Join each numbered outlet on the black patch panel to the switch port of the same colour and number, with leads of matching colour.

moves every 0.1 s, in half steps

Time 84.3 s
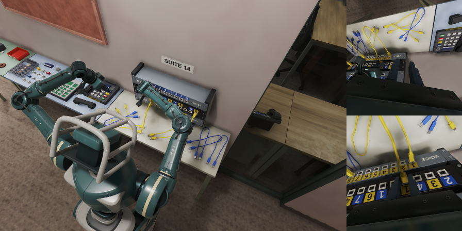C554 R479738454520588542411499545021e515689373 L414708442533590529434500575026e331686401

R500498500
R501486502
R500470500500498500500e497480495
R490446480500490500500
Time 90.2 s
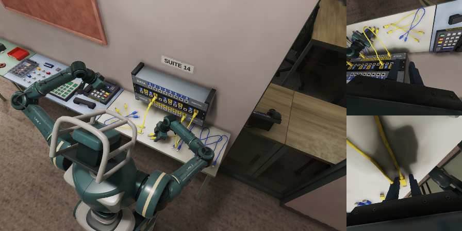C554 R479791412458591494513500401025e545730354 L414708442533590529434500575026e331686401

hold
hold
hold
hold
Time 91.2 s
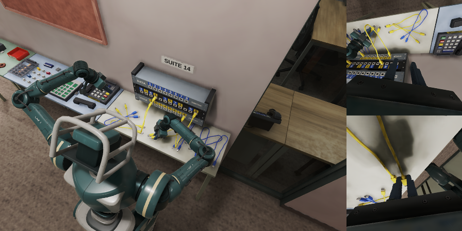C554 R479784412458591495513500401013e546728354 L417708442532591527430504571034e333685402

R501402502499506498500 L534506492479474499500
R501388502499510498500e510442502 L536506491479472497500
R499388503500512500500e509440500 L532506493478472495500
R498388505500514500500e504442503 L529504495478472495500
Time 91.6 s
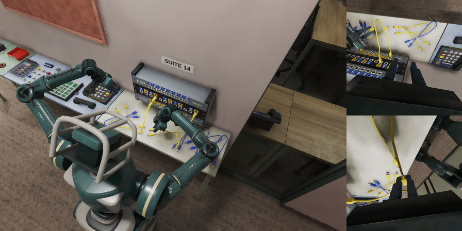C554 R479761412458591498505500400013e548717355 L424710440529594518417516553034e340679405

R499390507498514501500e499446503 L529504495479472497500e512492507
R498390510498516501500e497444504 L526504494479470497500e527480509
R498390510500518500500e495444503 L526504494477470498500e527478509
R498390510500520500500e492442502 L524502495477472498500e524482508
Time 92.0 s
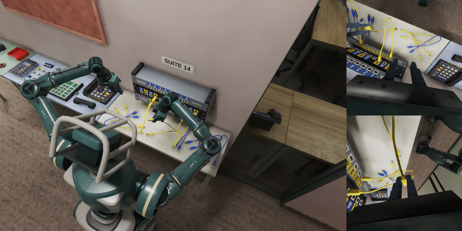C554 R479737414458591503492500400013e547705355 L430710439528596508408525530034e345675407

R498392510500520500500e487442502 L524504495479472497500
R500390509500520500500e485442501 L522504496479472497500
R500388509501522502500e482440500 L522504496479472497500
R498390510502522508500e485448496 L522502496479472497500
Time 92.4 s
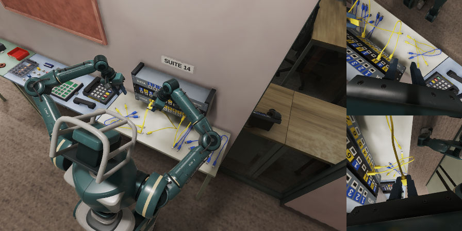C554 R479713416458590510476500403013e544692355 L435711438529596499405529506034e350673409

R498390510503522516500e491458491 L524504495478472495500
R501390511507522523500e498468487 L524504495478472495500
R501390511511522528500e504474485 L522504496479472497500
R498390510512520530500e505476482 L522502496477472498500
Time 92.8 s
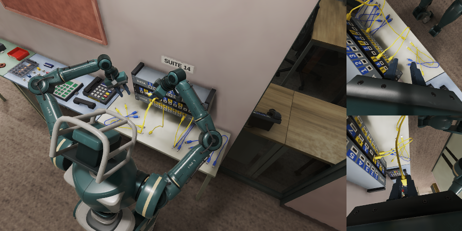C554 R479689418446581523460500408013e543684353 L440712437533594489407531481034e354672411

R498390510513520531500e503476483 L522504496477470498500
R498388510515520531500e501476484 L522504496479470497500
R498388510517520530500e499474485 L522502496479472497500e508510512
R498384510518520529500e496472487 L524502495478472495500e508518516
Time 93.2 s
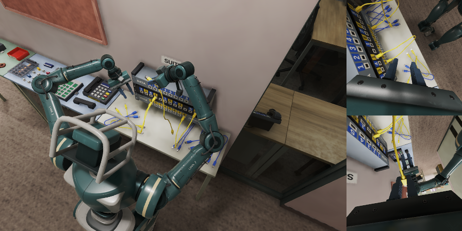C554 R478665420434564540447500415013e543679349 L445713436538591482414527456034e357672413

R499384512518520529500e492472488 L524504495478472495500
R499384512520518528500e488472490 L524504495479472497500
R498382510522516527500e487470491 L526502494479472497500
R498380510522514527500e482470495 L526504494477472498500e505512511
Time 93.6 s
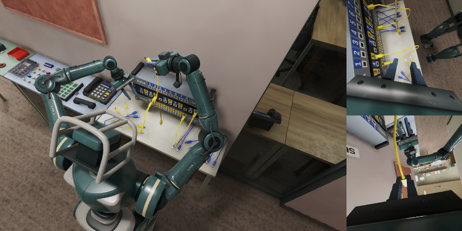C554 R478639423430542557437500422013e541673347 L450713435545586476427520435034e358674414

R499380512522512527500e477470498 L526504494477470498500e504520513
R499382512522508527500e472472502 L528504493479470497500
R500386509522504527500e466472508 L530502492479472497500
R499408507519500522500e470478508 L532502489478472495500e506512508
